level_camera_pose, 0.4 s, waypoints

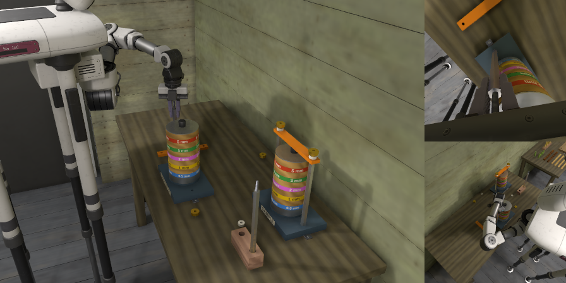R -150 650 1393, 0 100 0, 100 0 -3, 16. Base. Camera 1673, 0 49 87, 100 0 0
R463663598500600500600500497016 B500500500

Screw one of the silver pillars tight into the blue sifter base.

R463662598501600499580499441000
